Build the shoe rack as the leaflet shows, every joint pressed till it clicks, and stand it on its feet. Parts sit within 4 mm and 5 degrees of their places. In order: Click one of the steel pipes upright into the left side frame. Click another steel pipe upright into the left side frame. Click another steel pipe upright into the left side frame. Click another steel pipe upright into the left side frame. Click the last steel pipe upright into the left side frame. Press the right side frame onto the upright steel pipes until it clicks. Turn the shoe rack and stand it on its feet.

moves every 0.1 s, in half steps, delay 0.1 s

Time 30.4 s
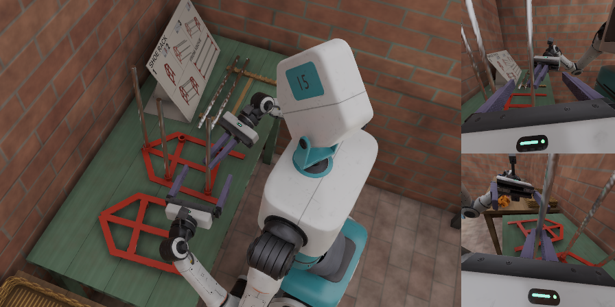C556 R497809447436534431427499568015e604823506 L499797434531507595594487470128e525837334

hold
hold
R500542500508500491510
R500536500508500491521
R500526500508500493500
R501514502
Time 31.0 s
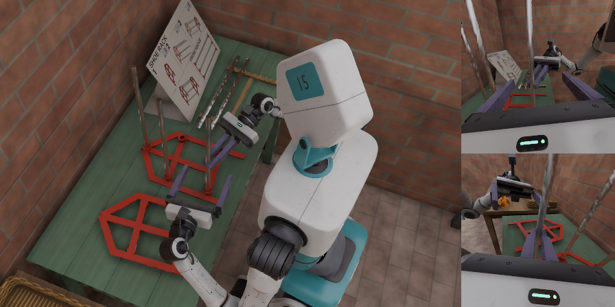C556 R497809447435533432427499569014e604824506 L498797434531507595594487470128e525837334

R510506512506500495500
R522482526500500497500
R533492556494506487500
R536506582489514475496
R529522599482522460500
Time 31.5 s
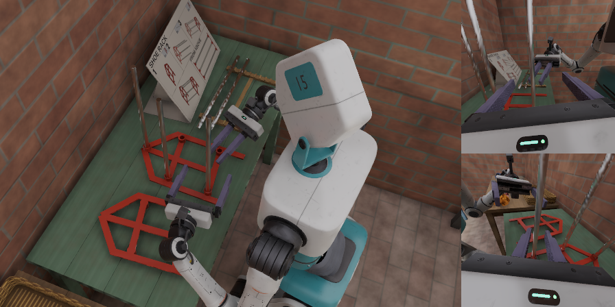C556 R502809456436538433430507571036e609820509 L498797434531507595594487470128e525837334

R520532604475530450500
R513536605472536445500
R511536602472540445500e517466523
R510534594473544447500e513468521
R509532590474546448500
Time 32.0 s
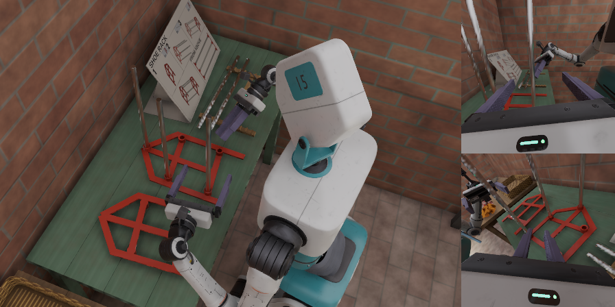C556 R507818484438553442469552580032e618810517 L498797434531507595594487470128e525837334

R509530587474548448500
R510532586474548448500
R510532586474548448500
R512530585474550451500
R512530585477554454500
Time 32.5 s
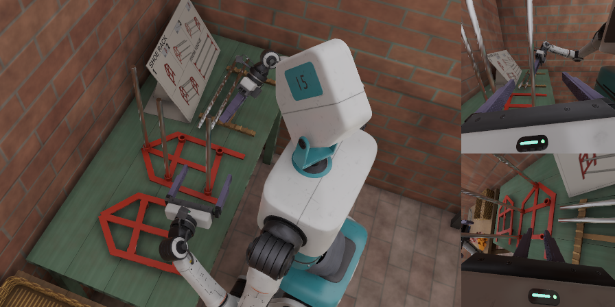C556 R510826507444568453533570563032e619801523 L498797434531507595594487470128e525837334

R512530587478556456500
R509530587479558460500
R509530587482560463500
R513530586483562462500
R513528586483562462500e472496508
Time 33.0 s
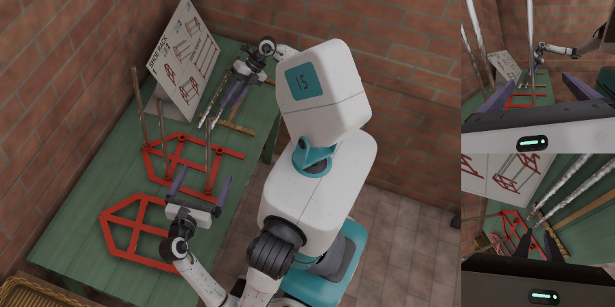C556 R513835531451580466581556516032e615795527 L498797434531507595594487470128e525837334

R512528582484560463500e464500507
R510526573485556468500e461498507
R508518556490542477500
R504512536494526484500
R502506517498514491500
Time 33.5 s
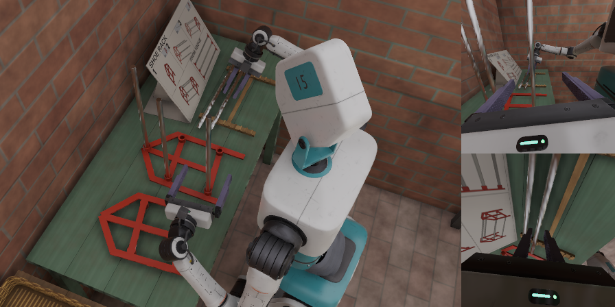C556 R516841550462589475590529467032e606794529 L498797434531507595594487470128e525837334

R500502506
hold
hold
R497510500
R496522501500498500500
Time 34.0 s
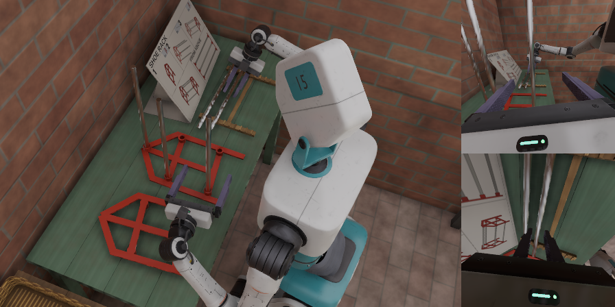C556 R516841552463590476589527463032e604794529 L498797434531507595594487470128e525837334

R491538502
R487544503
R490540503
R493528504500500500468
R497514503
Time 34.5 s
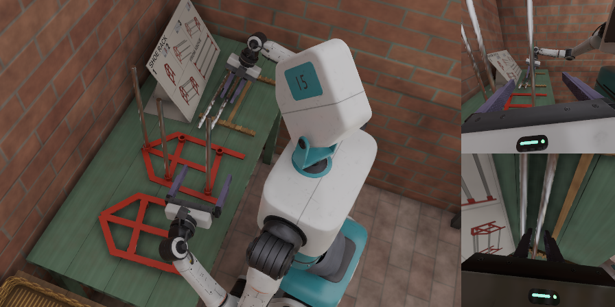C556 R514851552463590475589527464032e601797528 L498797434531507595594487470128e525837334

hold
hold
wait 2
R500496500
R500482500
R499462496501496502500
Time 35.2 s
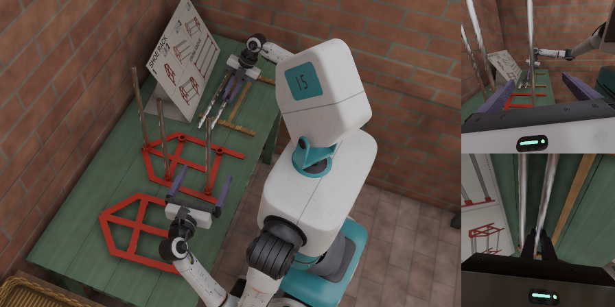C556 R514852553463590476589527464014e601798528 L498797434531507595594487470128e525837334

R498440483507486508500
R497426469511476516500
R494428447518462527500
R493436430523452536500
R490442421525446539500e557496490
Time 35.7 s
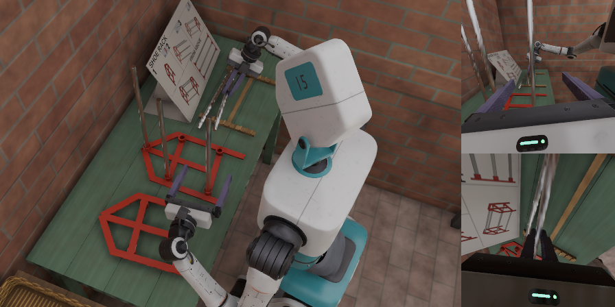C556 R513837546457587477590540484014e608794529 L498797434532507595594487470128e525837334

R491442418527442540500
R491444418529442541500
R491442418531446542500
R491442418534450542500
R492442420538452541500e531506487
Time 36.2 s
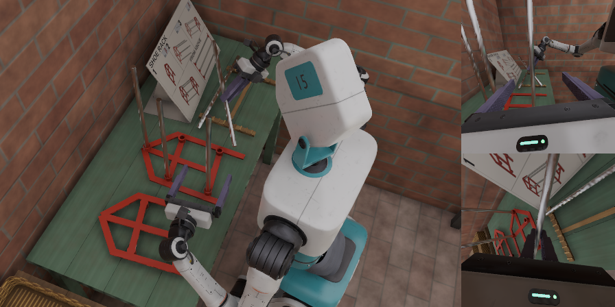C556 R510821523439574472562566541014e622791526 L498797434532507595594487469128e525837334

R492442420541454541500e521518485
R490444421542456543500
R492444423543458544500
R493444424543458544500
R494452437545460546500
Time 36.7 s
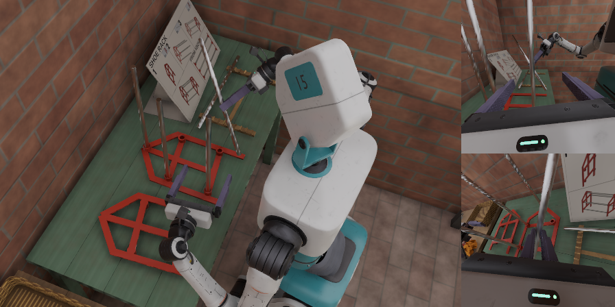C556 R508805502425558470509555583014e628795522 L498797434532507595594487470128e525837334

R495464451546464545500
R495478467544470542500
R496492480541476539500
R498512491529482528500
R499524496519490516500
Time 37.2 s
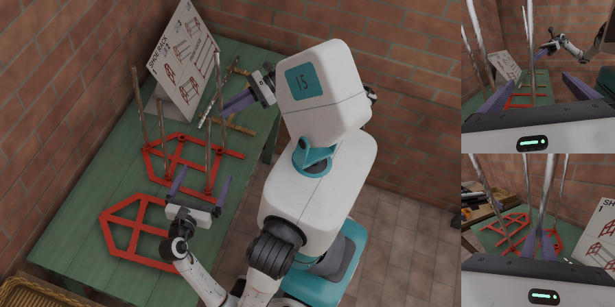C556 R506797489415539465467510594014e630806514 L498797434531507595594487470128e525837334

R500526497
R500520497
R500512500
hold
hold
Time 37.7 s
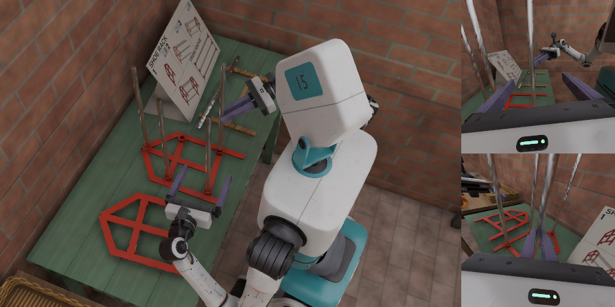C556 R506802489414536465462500593014e632810509 L498797434531507595594487470128e525837334

hold
R498504501501500502500
R498508501
R498518501
R498526501
R498530501502500499500
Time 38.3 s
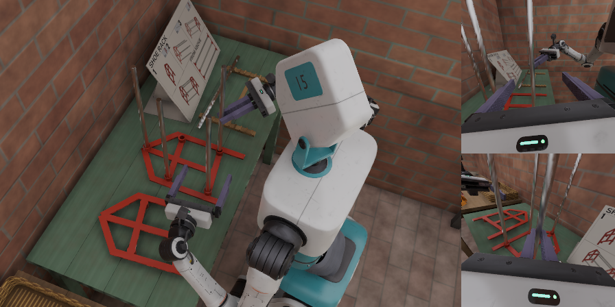C556 R506804489414536465462499593014e633811508 L498797434531507595594487470128e525837334

R500532500
R500532500500500497500
R500532500502500496500
R500540500502500493500
R501548502
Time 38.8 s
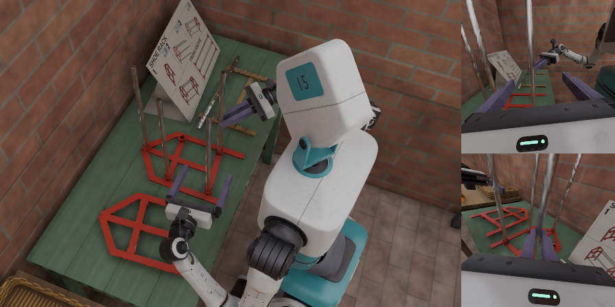C556 R506809489413535465462499593015e634813506 L498796433531507595594487470128e525837334

R500548503502500490500
hold
hold
R500542503502500487510
R500536503502498487521
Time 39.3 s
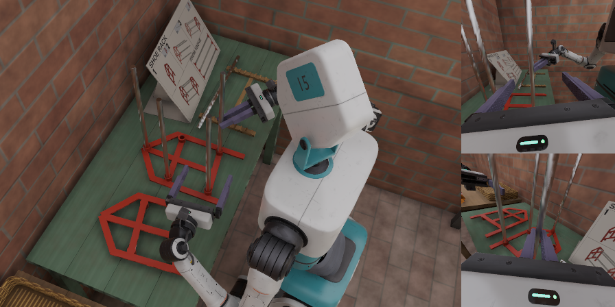C556 R506809489412533465462499593014e634814504 L499797433531507595594487470128e525837334

R500524500504498489500
R498492501503500497500
R515474505501500502500
R529480515497502500500
R537496534489506491500
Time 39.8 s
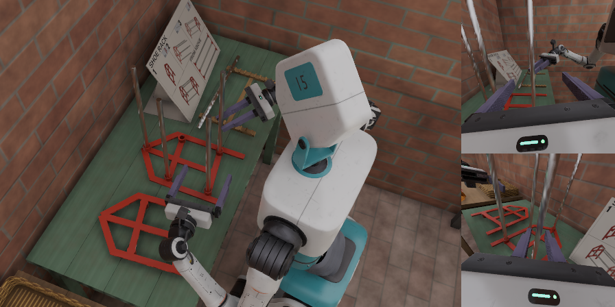C556 R507810490414537465462499592035e635813505 L498797434531507595594487470128e525837334

R536510551479510481496
R519524565467518470500
R500536574458526460500
R490540574452532457500
R487538571452536457500
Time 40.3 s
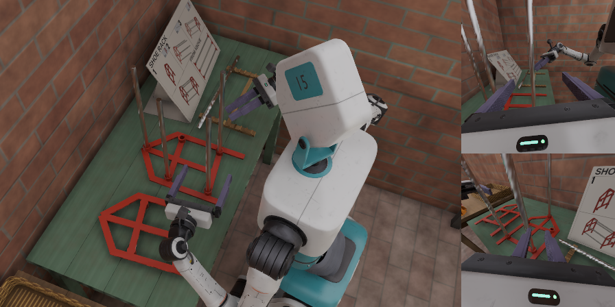C556 R513814504418546466478529593034e637807509 L498797434531507595594487470128e525837334

R488536569457540456500
R489536564458542457500
R491534563458544457500
R491534563458544457500e452478533
R491532563459546459500e444498524
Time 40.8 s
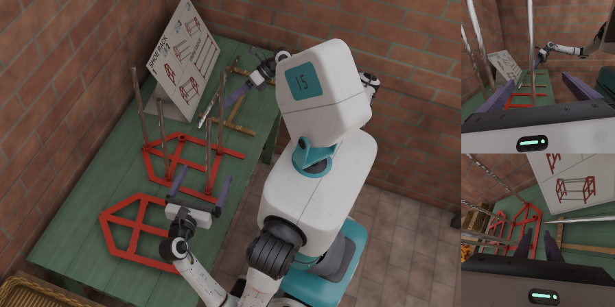C556 R510824522429564470530565570031e629793522 L498797434531507595594487470128e525837334

R491534560462548459500
R490532562465550459500
R490532562469554461500
R491532563472556461500
R492532562473556460500
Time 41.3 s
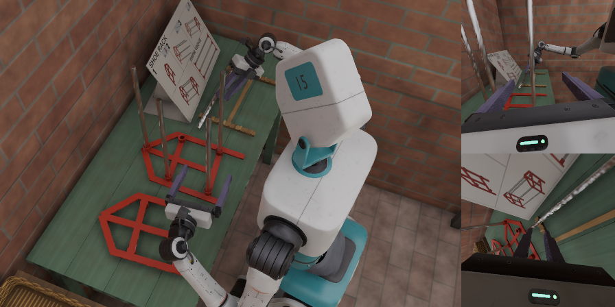C556 R508833540445579473577561521031e613794528 L498797434531507595594487470128e525837334

R490530559475554461500
R492528552479550466500
R495520541484538475500
R497512527489526484500
R499506511495512491500
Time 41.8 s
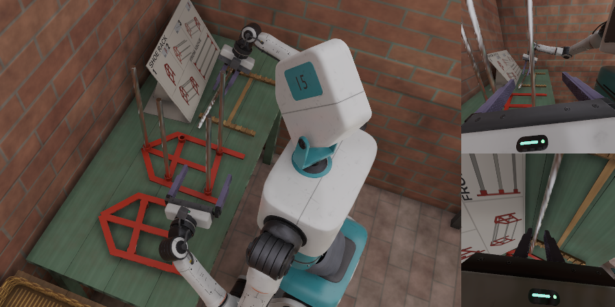C556 R506841554461589476590531470031e594793530 L498797434531507595594487470128e525837334

R500502503500504497500
hold
hold
R497512503
R494524502
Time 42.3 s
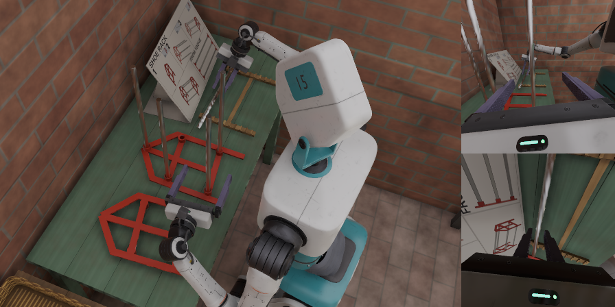C556 R506841556463590476589527464031e591793530 L498797434531507595594487470128e525837334

R491538502
R488546505
R490540503
R493528504500498500468
R497514503
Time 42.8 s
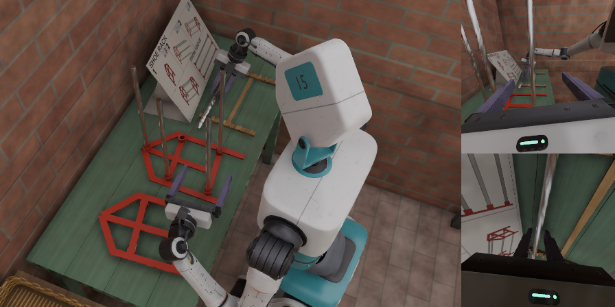C556 R503851557463590476589527464031e588795528 L498797434531507595594487470128e525837334

R498504501
hold
hold
hold
R500498500
R500484500
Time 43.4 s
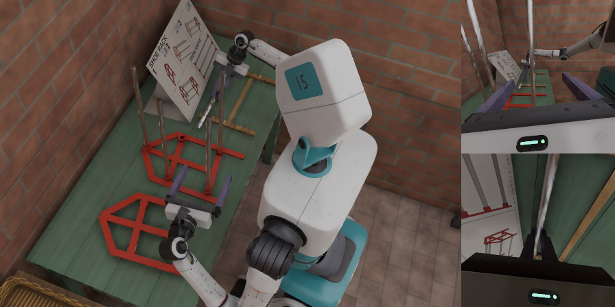C556 R503853557464590476590527465015e587796528 L498797434531507595594487470128e525837334

R500464497501498502500
R504434489502488506500
R507412478502476509500
R513402463503460516500
R516398452505446522500e518484508
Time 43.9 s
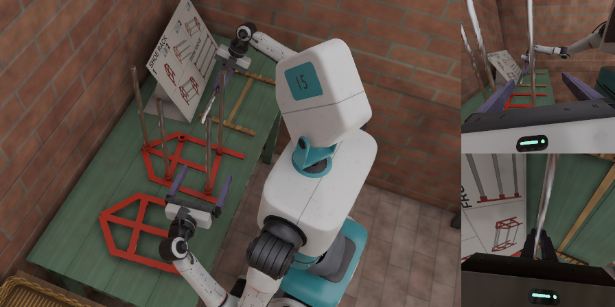C556 R504840555463589474591531473014e590792530 L498797434532507595594487470128e525837334

R521398445507438526500
R520400441508436528500
R520400441508438530500
R517402443507438533500e511470509
R507418447507438536500e508466509
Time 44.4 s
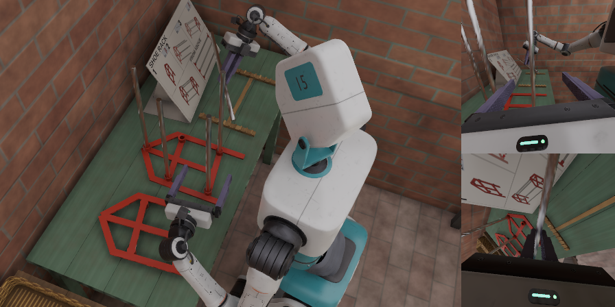C556 R509812540460582459581553526014e595787532 L498797434532507595594487470128e525838334

R493436448507442539500e500478506
R474462454507444542500
R459482459509446545500
R452494462509448548500
R450496464509448548500
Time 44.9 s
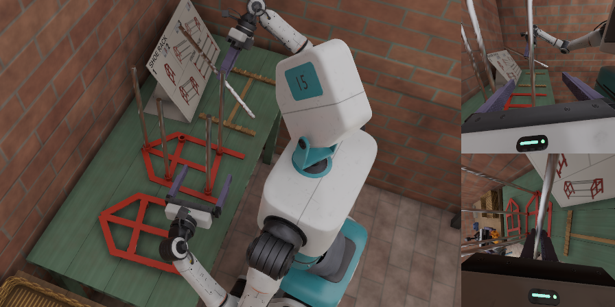C556 R505797526459571443530570565014e591784533 L498797434531507595594487470128e525837334

R450498464509448548500
R449498462511450546500
R450498464510454549500
R452498462510456555500
R450498464510460557500
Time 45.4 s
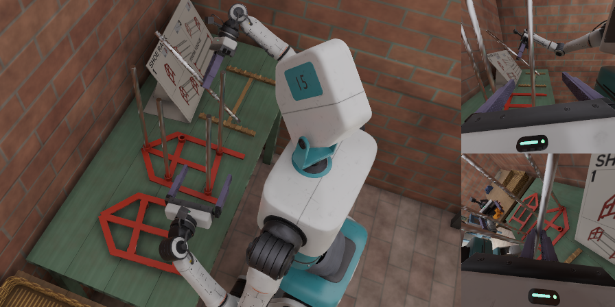C556 R491796516461558429466563570014e577787529 L498797434531507595594487470128e525837334

R450496464508462559500
R450496464508462559500
R452498465508462556500
R457502468507466552500
R465508472508472546500
